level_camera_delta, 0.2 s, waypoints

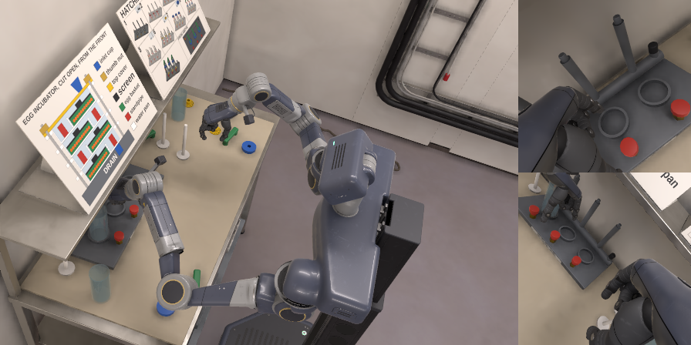R 63 1226 1199, 0 100 -1, -100 0 -6, 25, tips 15 19 124, 15 74 125, 7 44 74, -10 40 66, -22 39 59. L -172 1362 1022, 15 97 17, 89 -6 -44, 63, tips 15 6 125, 16 -99 126, 6 -43 74, -10 -40 66, -22 -39 59. Base. Camera 2344, 13 75 65, 99 -17 0

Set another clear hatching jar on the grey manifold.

R500500500500500500499t500500500i500500500m500500500r500500500l500500500 L506532503492506495501t499501500i500499500m500500500l500500500
